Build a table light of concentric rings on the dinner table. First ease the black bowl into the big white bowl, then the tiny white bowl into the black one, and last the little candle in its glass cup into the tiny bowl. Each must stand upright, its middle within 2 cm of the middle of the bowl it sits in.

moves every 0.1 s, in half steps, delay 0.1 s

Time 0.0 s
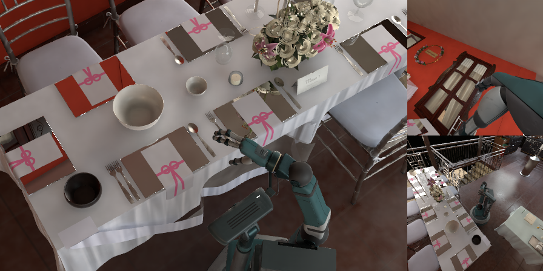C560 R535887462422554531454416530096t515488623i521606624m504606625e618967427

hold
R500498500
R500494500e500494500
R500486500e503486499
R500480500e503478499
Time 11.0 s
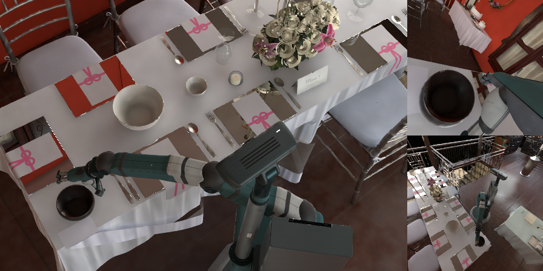C560 R413979471500600500402500521096t515466609i521627609m504628610e528912450

R501500498
R496502486500498500500
R489502471500494500500
R480504453500492500500
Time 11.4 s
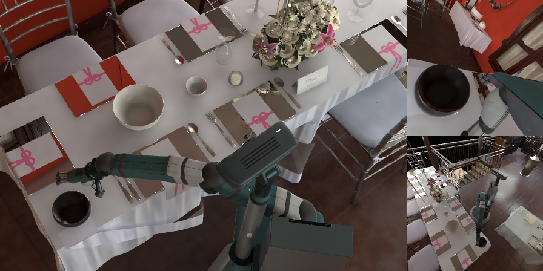C560 R412979468500600500402500519096t515466609i521627609m504628610e527914449

R476506444500492500500
R480506451500492500500
R484502465500494500500
R492500480
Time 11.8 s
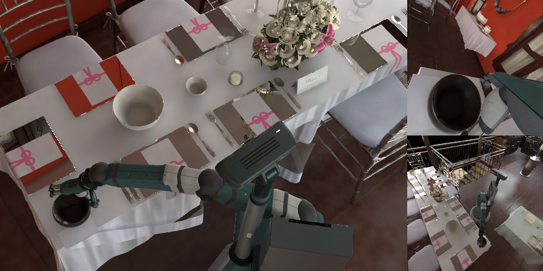C560 R407980458500600500401500513096t515466609i521627609m504628610e524919445

R498500493
hold
hold
R497500491500498500500
R493500483
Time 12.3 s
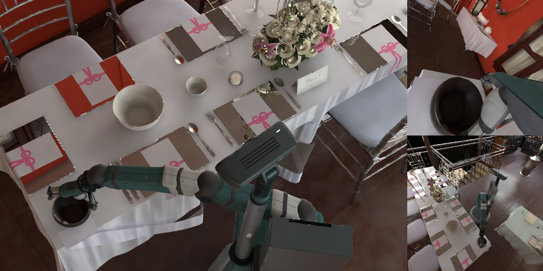C560 R407980457500600500401500513096t515466609i521627609m504628610e524920445

R492500480500498500500
R493498483500498500500
R496498488500498500500
hold
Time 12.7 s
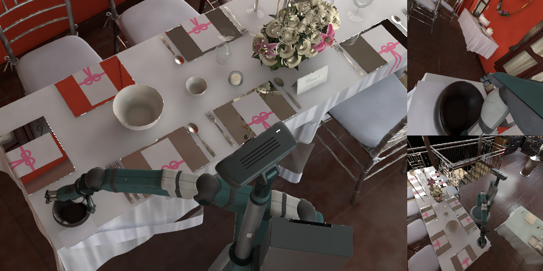C560 R405980453500600500401500511096t515466609i521627609m504628610e522923444

R500500500
hold
R500502500
R500514500
R500528500
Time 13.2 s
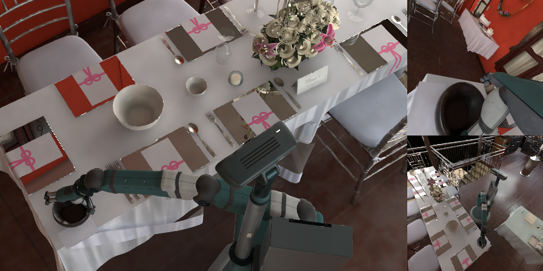C560 R405981453500600500401500511096t515466609i521627609m504628610e522923444

R500532500
R500526500
R502514501
hold
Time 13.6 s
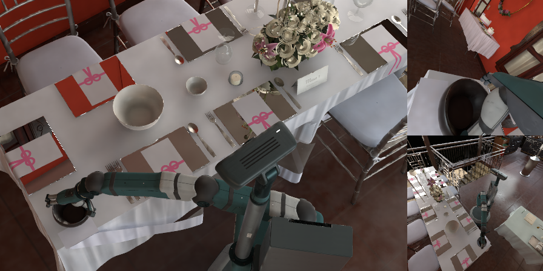C560 R405987453500600500401500511096t515466609i521627609m504628610e522924444

R500500500
Rt500503503i500494505m500493505
R500500500t500510508i500488509m500487509
Rt500512509i500488509m500488509
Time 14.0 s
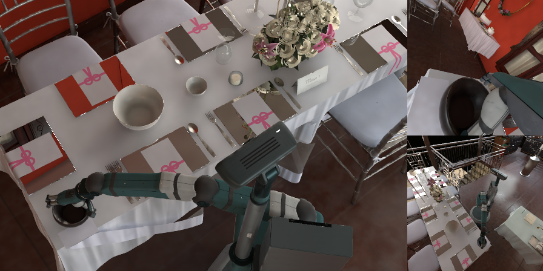C560 R405987453500600500401500511096t515468610i521624612m504625613e522925444

Rt500510506i500488508m500488508
Rm500489507
Rt500501500i500496501m500499499
Rt500505502i500492502m500498498
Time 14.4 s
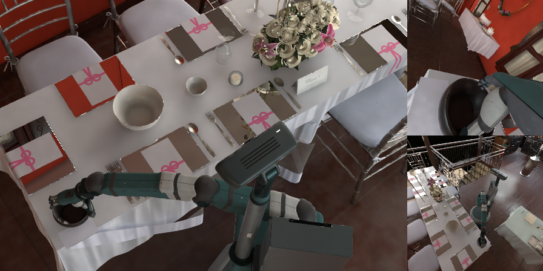C560 R405987453500600500401500511096t515476617i521615619m504614623e522924444

Rt500513505i499488503m500496498
hold
Rt500517506i500484506m500490504
Rt500519506i500484506
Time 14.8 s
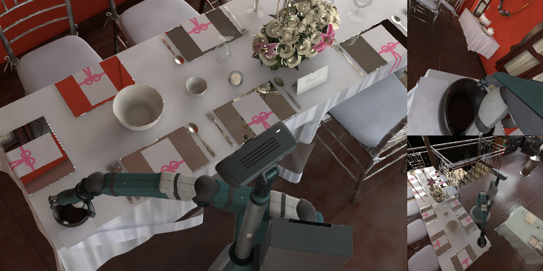C560 R405987453500600500401500511096t515478618i521613620m504613621e522924444

hold
hold
hold
R505490504
R507476511501502498500
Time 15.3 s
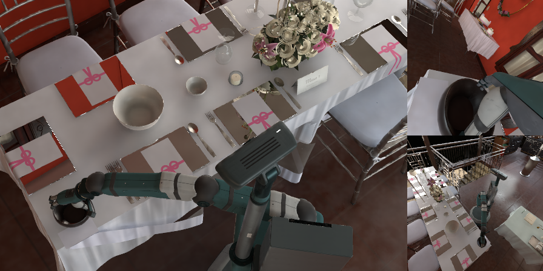C560 R405986453500600500401500511096t515478618i521613620m504612622e522924444

R514458528500504500500
R523448545500508500500
R533446566500510500500
R541452581500512500500
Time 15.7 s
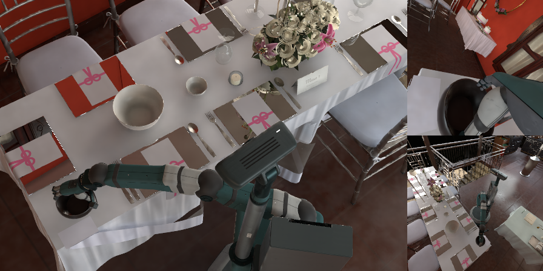C560 R410977462500600500401500516096t516478618i521613620m504612622e526915447

R545458587500514500500
R546462589500514500500
R545468593501514498500
R545472593501514498500
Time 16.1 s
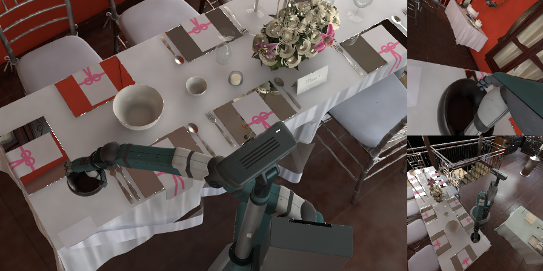C560 R420970481500600500404500527096t516478618i521613620m504612622e533905454

R547474593500516500500
R549474594500516500500
R549478594500516500500
R546480595500516500500t499520506
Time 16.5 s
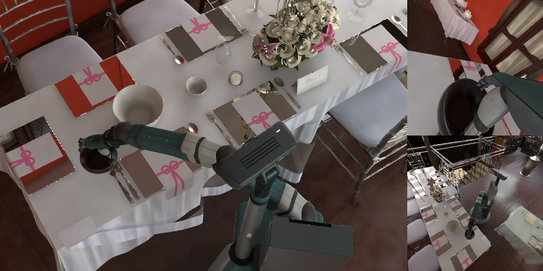C560 R430965501500600500408500538096t516478618i521613620m504612622e539900460

R546482595500516500500
R546482595501516498500
R549484594501514498500
R549488594500516500500
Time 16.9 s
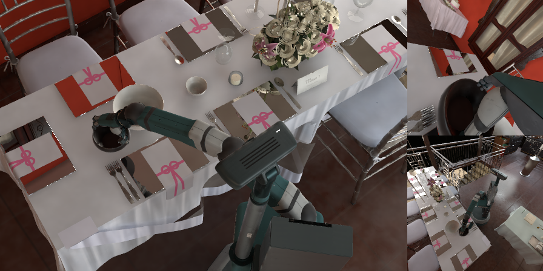C560 R440962521500600500413500549096t515478618i521613620m504612622e543899468

R548488596502516501500
R548490596500516500500
R548494596500516500500
R549496594500514500500
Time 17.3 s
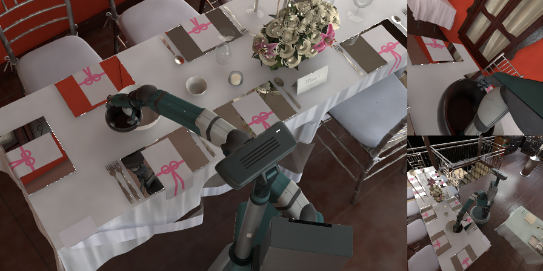C560 R450960542500600500420500559096t515478618i521613620m504612622e547901475

R545502587500514500500
R538506576500512500500
R529512554502508501500
R518512533502504501500
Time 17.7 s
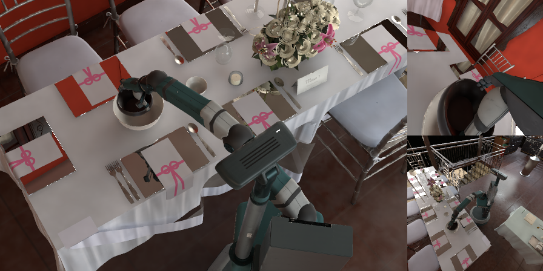C560 R458962557500600500425500566096t515478618i521613620m504612622e548906482

R510508514
hold
Rt500521506i499486504m500492501
hold
hold
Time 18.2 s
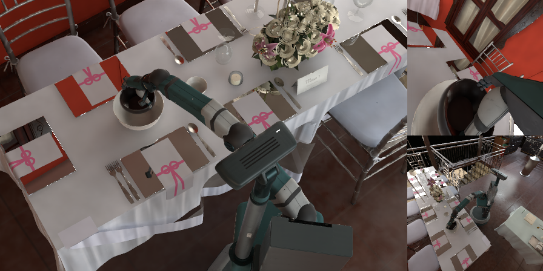C560 R459963559500600500426500567096t515478618i521613620m504612622e548906483

hold
hold
R502496501
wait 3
R500514500
R497534501
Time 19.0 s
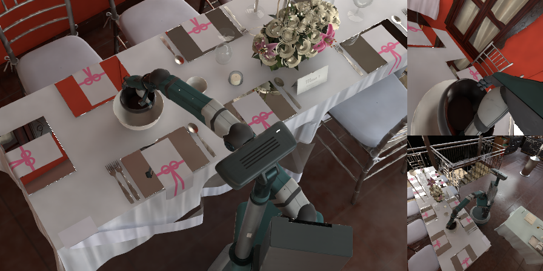C560 R459964559500600500426500567096t515478618i521613620m504612622e548906483

R497558501
R499572502
R502570501
R502558501
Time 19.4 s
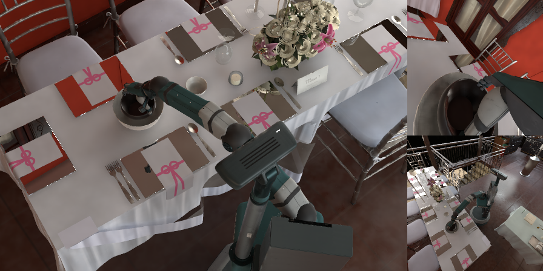C560 R458979560500600500426500567096t515478618i521613620m504612622e547910485

R500540500
R500524500
R500508500
hold
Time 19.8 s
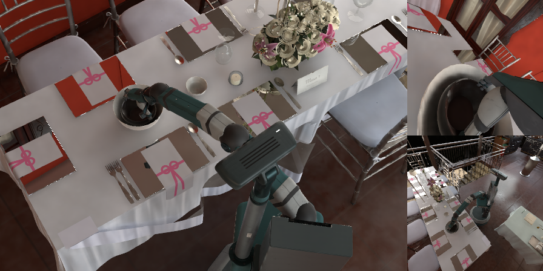C560 R458985560500600500426500567096t515478618i521613620m504612622e546912486

hold
R503500499t501512505i500493503m500496501
R503498499t500501500i500500501m500500501
Rt498498499i500502499m500502499
Rt502496497i500503497m500504497
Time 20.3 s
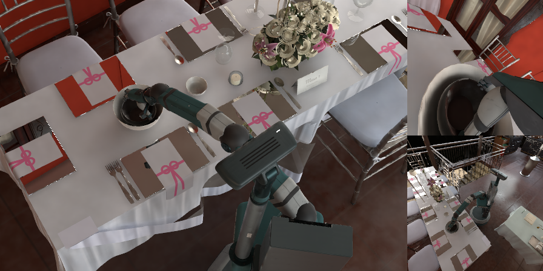C560 R458985560500600501426500567096t515477617i521615620m504614622e546912485

Rt502492495i500508493m500509493
R500500500t499494495i500508493m500508493
Rt498498498i500505497m500505496
hold
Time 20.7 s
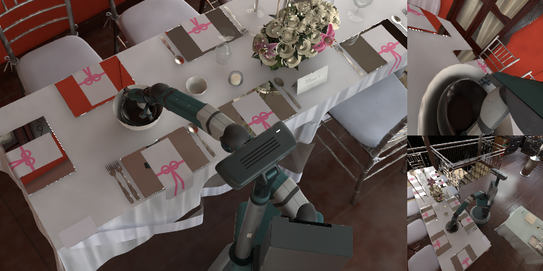C560 R458985560500600500426500567096t515470613i521623613m504622615e546912485

hold
Ri500499500
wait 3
R502486501
R504470501500502500500t500504502i500495504m500494504
R511452506t500512507i500489508m500488508
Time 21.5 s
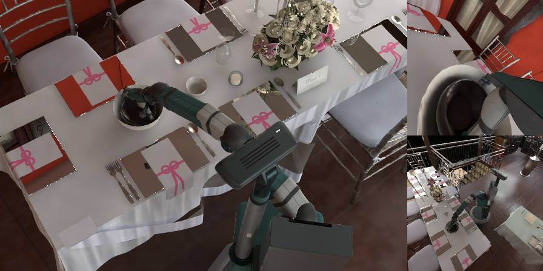C560 R459982560500600500426500567096t515472614i521621614m504622616e547911485

R520442511500504500500i500489508m500488508
R541438524500506500500i500491506m500490506
R562440535500510500500i500494504m500495503
R580456543500514500500t500504502
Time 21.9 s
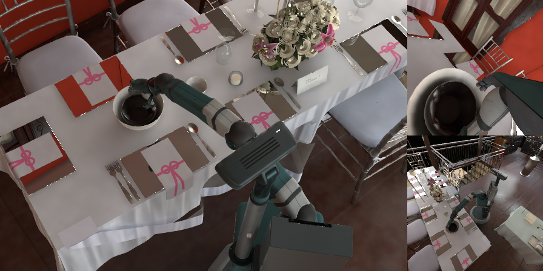C560 R467970565500600501429499571096t515483620i521609623m504608624e552904485

R591474551498516499500t500500501i500496501m500499500
R594492554498516499500t500504500i500493502m500496500
R594506554500516500500t500502501i500501500m500500501
R594516554500516500500m500501501
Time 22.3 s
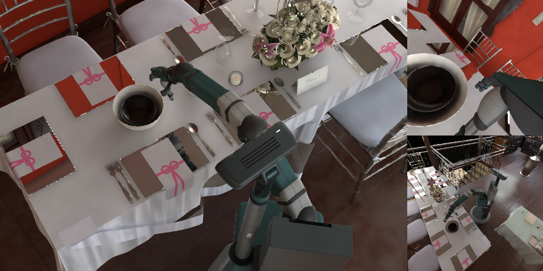C560 R486967575500600500438500579096t515487622i521604625m504606625e561897487

R594522554501516498500i500503499m500502500
R592530552501516498500
R589538550500516500500
R580544545500514500500
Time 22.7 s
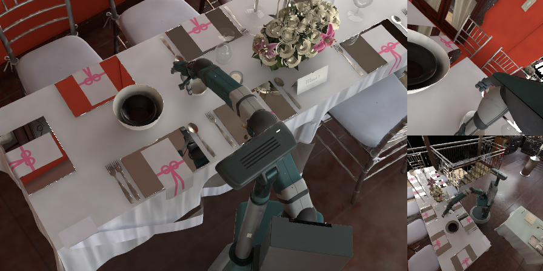C560 R506974586500600500449500586096t515487623i521607624m504608625e568897491

R567544539500510500500
R546538526500508500500
R527530513500504500500
R513518506
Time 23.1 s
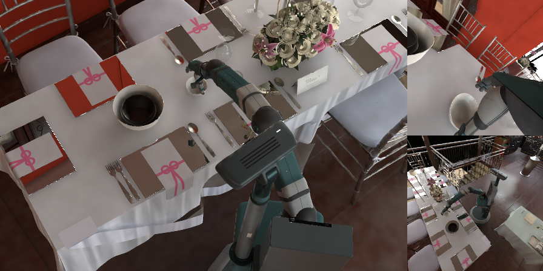C560 R516982592500600500454500589096t515487623i521607624m504608625e571899495

hold
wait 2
Rm500499500
Ri498500500m500483499
Rt500501500i496499500m500452486
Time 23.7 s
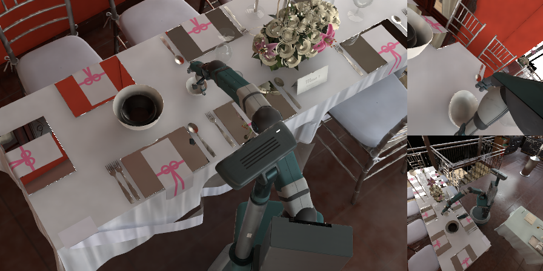C560 R517983592500600500454500589096t515487623i521607624m504607625e571899495

Ri495499500m502442462
Ri496499500m502459454
Rm502484466
hold
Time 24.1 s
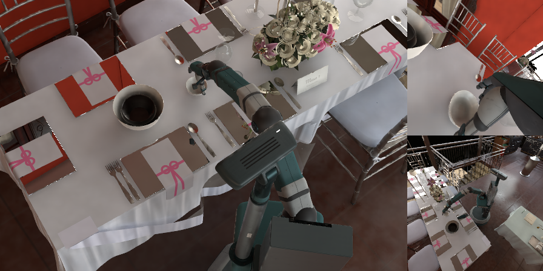C560 R517983592500600500454500589073t515488623i516606623m506545583e571899495

Rm500499495
hold
hold
R501508503
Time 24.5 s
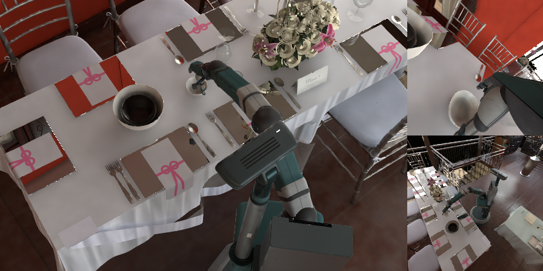C560 R516983592500600500454500589072t515488623i515606624m506544574e571899495

R500518506
R499526508
R500530506
R501528504
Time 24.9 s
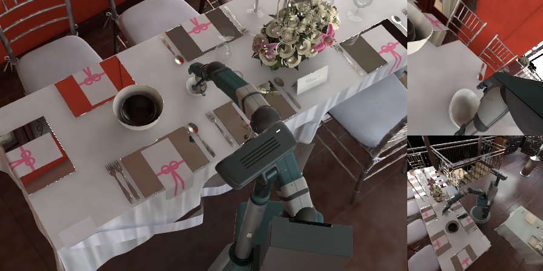C560 R516988594500600500454500589072t515488623i515606624m506544574e570902497

R499520502
R500510500
hold
hold
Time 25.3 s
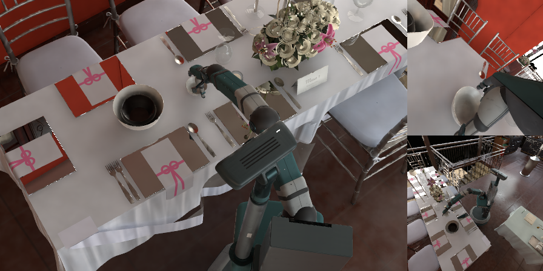C560 R516991594500600500454500589072t515488623i515606624m506544574e570903498

R500500500500500500500t500516502i500485502
Rt500518502i500482502
Rt500516501i500485501
Rt500504501i500497501
Rt500509501i500489502m500500498
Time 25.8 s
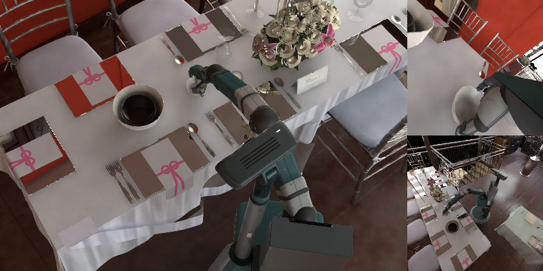C560 R516991594500600500454500589057t515498624i515597624m506544574e570904498

Rt500517502i501480503m500500497
Rt500520502i501479502m500500497
Rt500522501i501479501m500500497
Rm500500497
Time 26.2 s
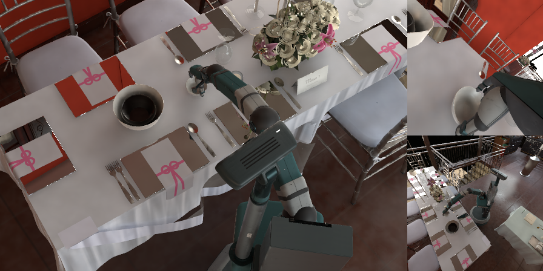C560 R516991594500600500454500589057t515497625i515595626m506544571e570903498

Rm500500497
Rm501500497
R500496500
R498482499m500500497
R495464496
